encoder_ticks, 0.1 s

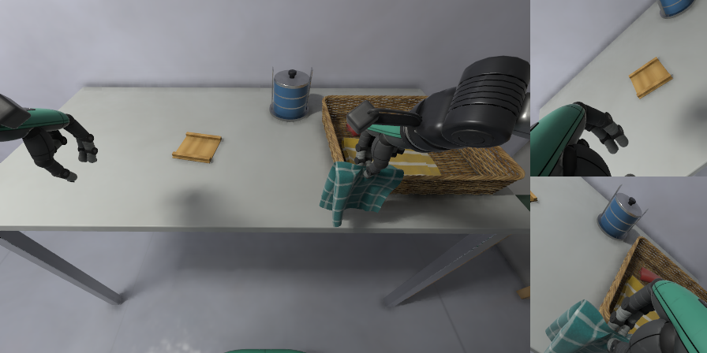R joints 85 71 -75 137 57 -80 66, 427 -185 183, 0 0 -100, 100 1 0, 1, tips 13 39 123, 23 54 125, 7 56 125, -10 43 56, -22 42 51. L joints 80 98 -68 132 75 -61 34, 420 332 200, 0 0 -100, -100 9 0, 31, tips 15 -24 124, 24 -69 125, 6 -70 125, -10 -40 66, -21 -39 59. Torso joints 263. Base. Head 0 42. Camera 128 3 494, 67 0 -74, 0 -100 0
3015,2857,1191,3606,2700,1142,2801,1,13,39,123,23,54,125,7,56,125,-10,43,56,-22,42,51,2955,3163,1275,3550,2907,1350,2437,31,15,-24,124,24,-69,125,6,-70,125,-10,-40,66,-21,-39,59,263,0,0,2048,2048,2526

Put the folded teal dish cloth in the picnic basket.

3015,2857,1191,3606,2700,1142,2802,0,17,57,116,21,44,121,6,45,120,-11,42,56,-21,42,51,2955,3163,1276,3550,2906,1349,2438,31,15,-24,124,24,-70,126,6,-70,125,-10,-40,66,-21,-40,59,263,0,-50,2048,2049,2527
